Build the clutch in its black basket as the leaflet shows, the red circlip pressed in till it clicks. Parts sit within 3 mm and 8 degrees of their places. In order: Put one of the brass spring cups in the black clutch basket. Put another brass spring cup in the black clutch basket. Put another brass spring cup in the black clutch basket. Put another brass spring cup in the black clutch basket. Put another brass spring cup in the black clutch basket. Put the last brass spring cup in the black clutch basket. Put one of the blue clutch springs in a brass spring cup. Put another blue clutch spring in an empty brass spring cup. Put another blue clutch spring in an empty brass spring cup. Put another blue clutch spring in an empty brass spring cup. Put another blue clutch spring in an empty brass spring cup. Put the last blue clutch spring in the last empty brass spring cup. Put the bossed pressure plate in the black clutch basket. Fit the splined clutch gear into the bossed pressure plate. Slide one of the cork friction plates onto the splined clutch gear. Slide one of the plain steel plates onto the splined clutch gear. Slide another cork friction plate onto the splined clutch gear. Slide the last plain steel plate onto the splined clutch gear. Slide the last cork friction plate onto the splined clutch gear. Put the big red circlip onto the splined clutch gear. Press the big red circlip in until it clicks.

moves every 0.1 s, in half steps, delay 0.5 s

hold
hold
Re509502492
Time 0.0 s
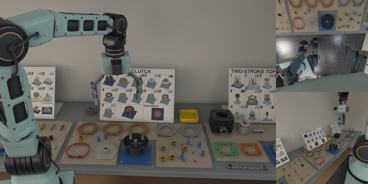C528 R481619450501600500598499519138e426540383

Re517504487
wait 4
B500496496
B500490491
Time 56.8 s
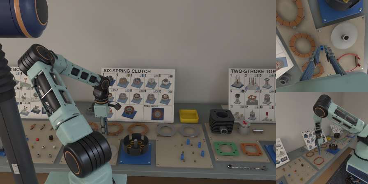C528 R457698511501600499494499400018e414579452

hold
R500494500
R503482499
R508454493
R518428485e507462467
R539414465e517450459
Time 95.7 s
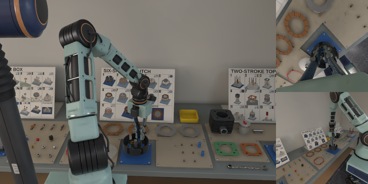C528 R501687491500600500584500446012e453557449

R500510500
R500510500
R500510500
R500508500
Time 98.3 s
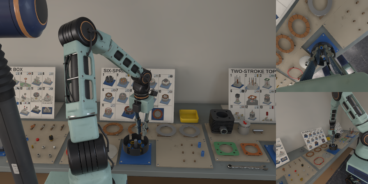C528 R504681492500600500587500450018e454555445

R623500504501448498500e579534520
R624500502501450498500e579538516
R619502502501450498500e582540510
R615508502501452498500e579542507
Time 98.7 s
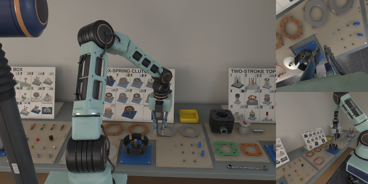C528 R530681492500600499599500485018e471560452

R597518503502458497500e573544505
R567540504504472498500e556544507
R538556501503484499500
R516548500501492498500
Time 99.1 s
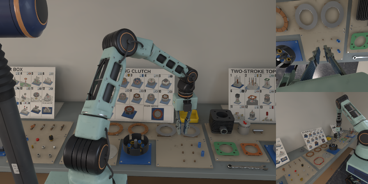C528 R557681492500600499597501523018e490568456

R503530502
R499514502
R500504500
hold
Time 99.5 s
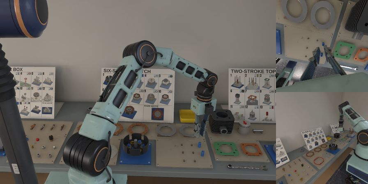C528 R572687492500600499590501544018e501576457

hold
hold
R497508501500500500506
R497518501
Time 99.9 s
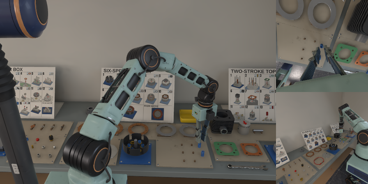C528 R573693492500600499589500546018e504580458

R497524501
R500522500
R500514500
hold
hold
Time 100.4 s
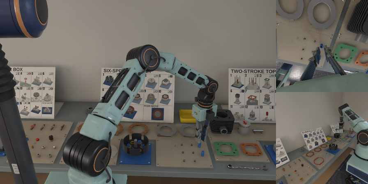C528 R573693492501600500589500546019e504580458

R500500500500500500483
hold
hold
hold
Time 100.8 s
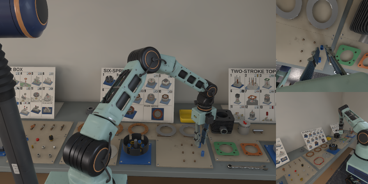C528 R573698492500600499589500546024e505582459

hold
hold
hold
hold
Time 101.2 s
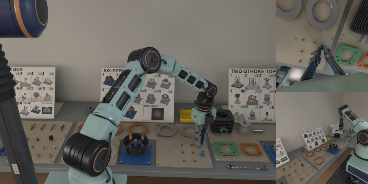C528 R573698492500600500589500546013e505582459

R500492500
R498480499
R498452499
R496430500
R480418495
R458424489
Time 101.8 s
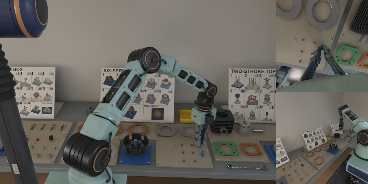C528 R573697492500600500589500546013e505582459

R429446482
R405472477e429440475
R389490473e423446474
R383496471
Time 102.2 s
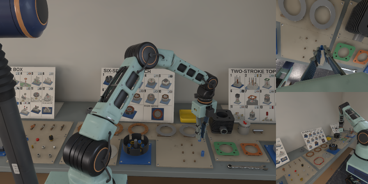C528 R571684492501600500589499546013e501574456

R384500472
R382502473
R383500471
R384498472
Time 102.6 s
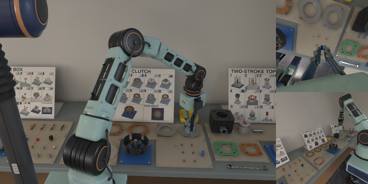C528 R551676488501600500589499546013e486561449

R384500472499502502500
R393502473
R417500480
R444500486
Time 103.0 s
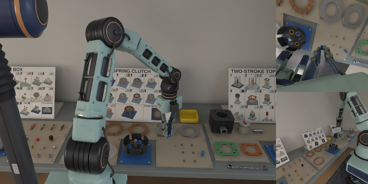C528 R526676482501600500589499546013e472551439

R469506494
R489514498
R500534500
R502550501e498518547
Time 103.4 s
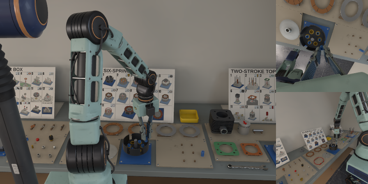C528 R503676477502600500589498545013e464545427

R500544500500500500500
R500528500
R501514498
hold
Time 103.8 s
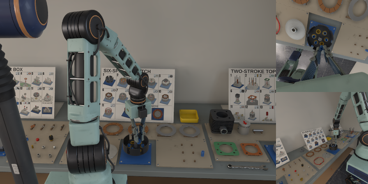C528 R499680476501600500589500545013e463546429

hold
hold
hold
hold
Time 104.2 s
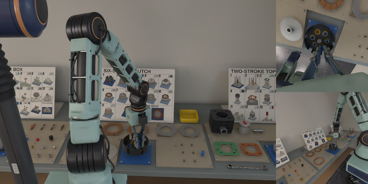C528 R500687476500600500589500545013e463548435

R499502502
R499504502
R499508502
R500510500
R500510500
R500510500
R500510500
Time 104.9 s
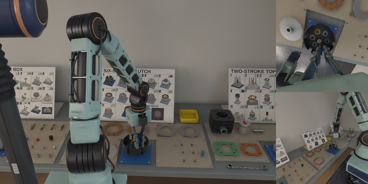C528 R499687476500600500589500545013e463548435

R500510500
R500510500
R500508500
hold
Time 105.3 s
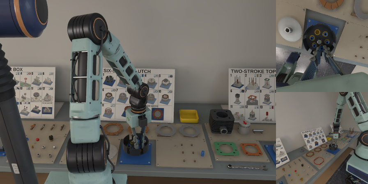C528 R499689476501600500589500545013e464549437

hold
hold
R500500500500500500510
R500500500500500500505
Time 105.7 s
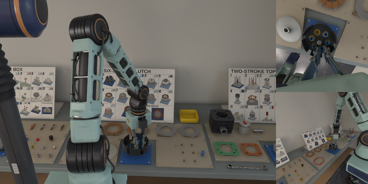C528 R499691476500600500589500546013e464550439

hold
hold
hold
hold
R500490500
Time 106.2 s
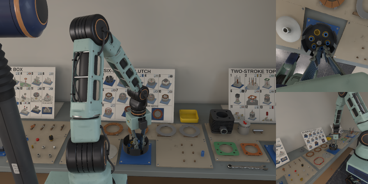C528 R499692476500600500589500545015e464550439

R500478500
R500458500
R500446500
R500458500
R504480500
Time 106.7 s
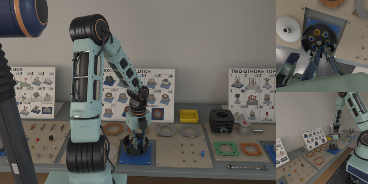C528 R499692476500600500589500545018e464550439

R525494501
R549498503
R580500505
R604502504
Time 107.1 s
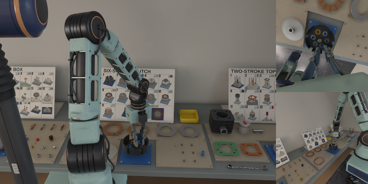C528 R499682476501600500589499545018e463547432

R620502505
R622500506e551532543
R622500506e555534541
R622500506e562536536
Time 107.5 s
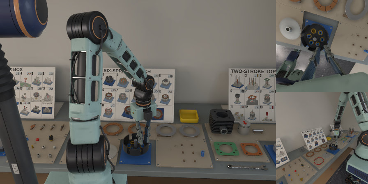C528 R507681476500600500589500545018e465547432

R626500506e568540530
R622502506503498499500e570544527
R613508505
R601518505
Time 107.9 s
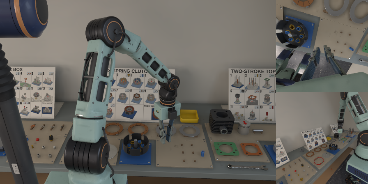C528 R532681477500600499589501545018e475552440

R570540503
R538556501
R517548503
R503530502
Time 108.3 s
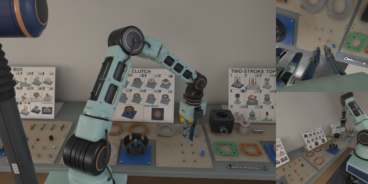C528 R562681478499600500589501546018e494564449

hold
R498504499
hold
hold
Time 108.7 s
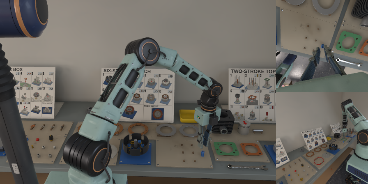C528 R572690478499600500589501546018e503572452

hold
R500510500500500500506
R500520500
R500524500
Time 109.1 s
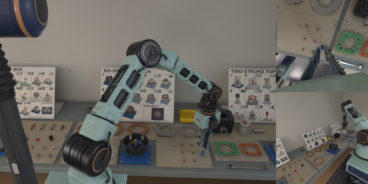C528 R572693478500600500589500546018e504574452

R498520499
R500512500
hold
hold
hold
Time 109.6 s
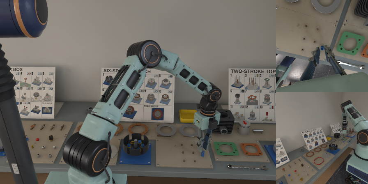C528 R572695478500600500589500546024e505575453

R499500502500500500483
hold
hold
hold
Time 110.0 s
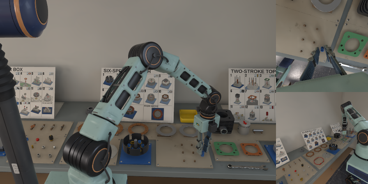C528 R572698478500600500589500546024e506576453

hold
hold
hold
hold
R501492498
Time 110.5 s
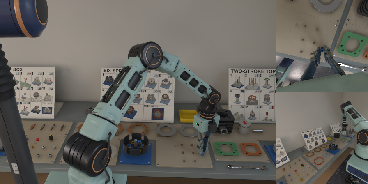C528 R572698478500600500589500546013e506576454

R498480499
R488452500
R475428504e459460488
R446414510
R416418514
R396440516
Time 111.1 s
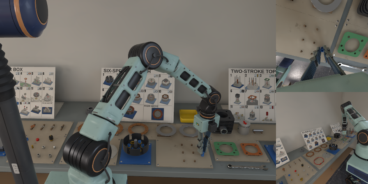C528 R572697478500600500589500546012e505575453

R383466518
R381488519
R377498517
R379500518e437476482
